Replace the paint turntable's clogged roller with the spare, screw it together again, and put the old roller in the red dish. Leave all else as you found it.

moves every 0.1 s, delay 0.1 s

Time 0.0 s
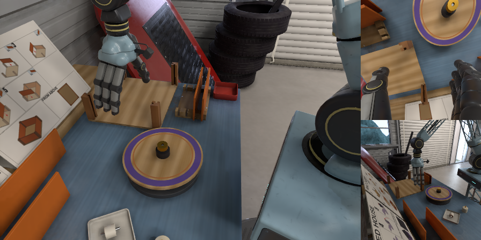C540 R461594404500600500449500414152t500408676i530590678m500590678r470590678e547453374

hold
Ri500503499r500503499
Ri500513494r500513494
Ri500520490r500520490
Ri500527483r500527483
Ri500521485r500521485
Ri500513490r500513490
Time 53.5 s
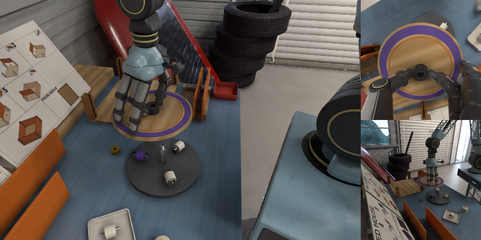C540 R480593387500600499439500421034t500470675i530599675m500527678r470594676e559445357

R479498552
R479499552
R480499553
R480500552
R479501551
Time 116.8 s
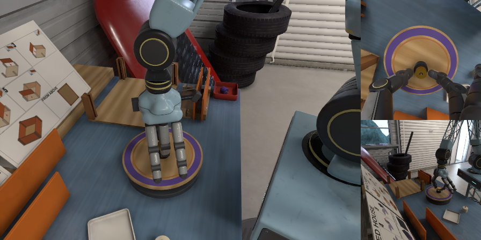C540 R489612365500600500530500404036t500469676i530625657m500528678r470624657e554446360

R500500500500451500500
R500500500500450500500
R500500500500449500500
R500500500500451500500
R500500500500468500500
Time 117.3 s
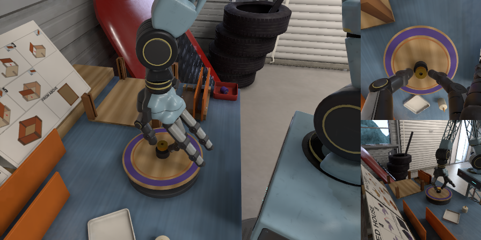C540 R489612365500600500593500465036t500469676i530625657m500528678r470624657e556448368

R500500500500487500500
R500500500
hold
Rt500501500m500499500
Rt500505500m500495500
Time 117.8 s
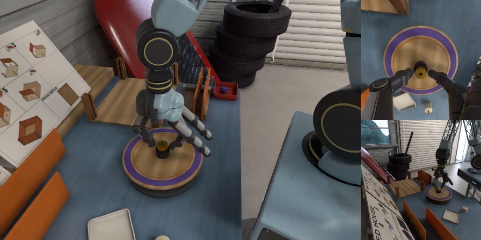C540 R489612365500600500599500484036t500469676i530625657m500528678r470624657e557449371

hold
Rt500505500m500495500
Rt500505500m500495500
Rt500501499i500499501m500497499
Rt500504498i500496504m500492497r500497502
Rt500507497i500493506m500487495r500493506
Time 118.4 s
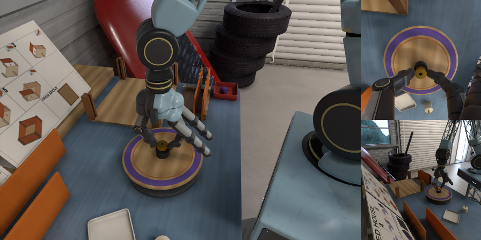C540 R489612365500600500599500484027t500474676i530625657m500523678r470624657e557449371

R500500500500502500500t500508497i500493506r500493506
R500500500500518500500t500508498i500492506m500487496r500492506
R500500500500538500500i500492506r500492506
R500499500500549500500i500492506r500492506
R500499500500551500500i500492505r500492505
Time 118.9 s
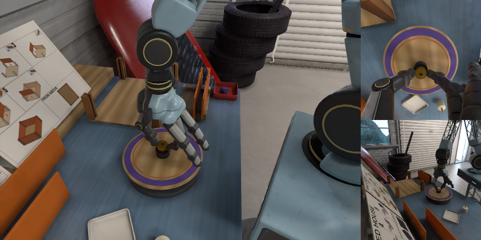C540 R489612365500600500587500451025t500475675i530613666m500522678r470613666e556448368

R500500500500550500500i500492505r500492505
R500500500500549500500i500493504r500493504
R500500500500549500500i500493504r500493504
R500500500500549500500
R500500501500549500500
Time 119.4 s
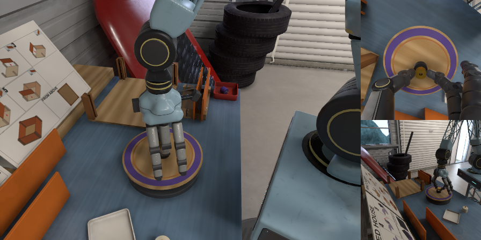C540 R489612365500600500516500401025t500475675i530602673m500523678r470601674e554447360

R500500501500550500500i500497501r500497501
R500500500500550500500
R500500500500549500500i500497501r500497501
R500500500500548500500i500496501r500497501
R500500501500547500500
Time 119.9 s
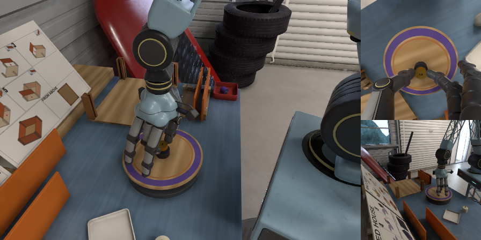C540 R489612364500600500433500426024t500475675i530597675m500523678r470597675e552446354

R500500501500547500500
R500500501500547500500
R500500501500547500500
R500500501500547500500
R500500501500548500500
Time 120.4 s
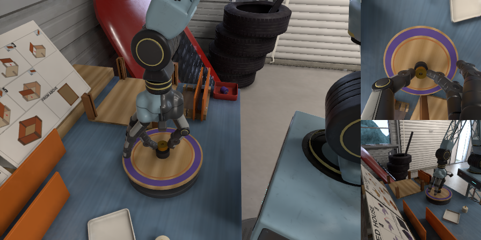C540 R489612365500600500400500501024t500475676i530594676m500523678r470595676e551446349

R500500500500548500500
R500500501500547500500
R500500501500547500500
R500500500500547500500
R501500500500547500500
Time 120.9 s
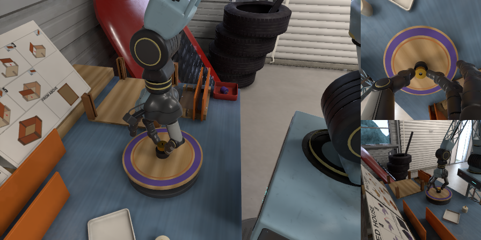C540 R489612365500600500436500577024t500475676i530594676m500522678r470595676e549446345

R501500500500547500500
R501500500500547500500
R500500500500547500500
R500500500500548500500
R501500500500547500500
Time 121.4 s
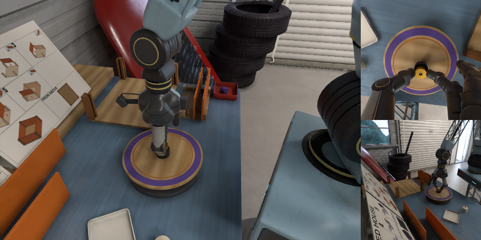C540 R489612365500600500515500599024t500475676i530594676m500522678r470595676e548446340

R501500500500547500500
R500500500500548500500
R500500500500549500500
R500500500500549500500
R500501500500549500500
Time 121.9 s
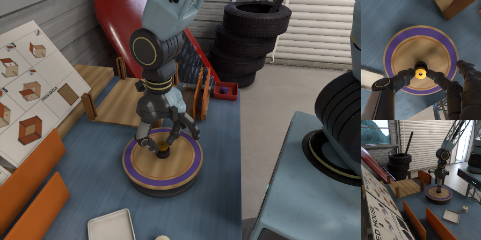C540 R489612365500600500585500552024t500475676i530594676m500522678r470595676e546446335

R500501500500549500500
R500500500500549500500
R500500500500549500500
R500501500500540500500
R500500500500522500500
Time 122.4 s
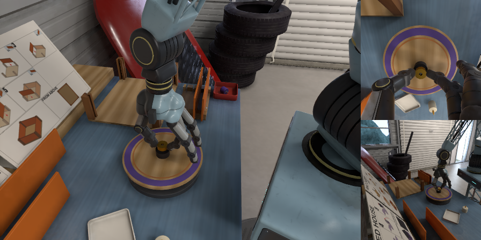C540 R489612365500600500595500468024t500475676i530594676m500522678r470595676e544447329

hold
hold
R500501500500500500500t500506498m500490497e497501496
Rt500502499m500496499e496502494
R500500500500501500500t500499500m500501500
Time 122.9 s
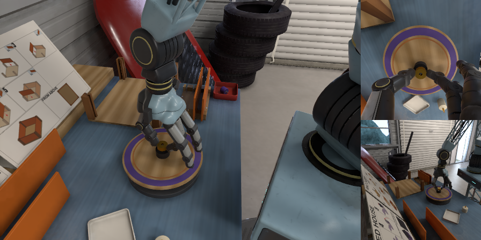C540 R489612365500600500590500456025t500475676i530594676m500522678r470595676e543447327

hold
R500501500500497500500t500499500m500501500
R500501500500490500500t500499500
R500500500500475500500t500497500i500504498m500503500r500504498
R500500500500460500500t500496500m500505500
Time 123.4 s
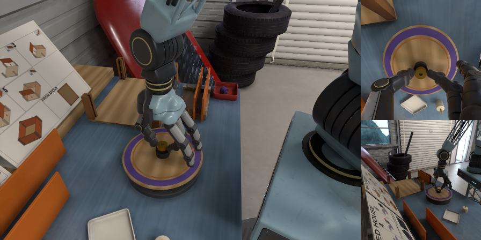C540 R489612365500600500594500465029t500473676i530594676m500525678r470595676e543448326

R500500501500452500500t500497500i500508496m500504500r500508496
R500500500500451500500i500514493r500515492
R500499500500451500500i500520488r500516490
R500499500500451500500i500517489r500516489
R500500500500451500500i500512491r500513490
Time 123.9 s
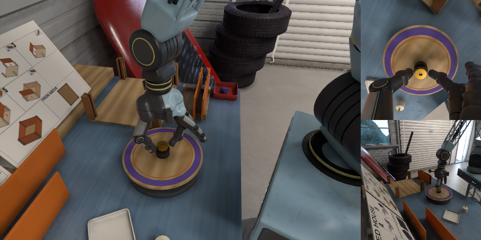C540 R489612365500600500588500548036t500469676i530613666m500529678r470612666e545446333

R500500500500451500500i500508494r500509493
R501500500500451500500i500505496r500505496
R500500500500452500500
R500500500500452500500r500501499
R500499500499451500500i500502498
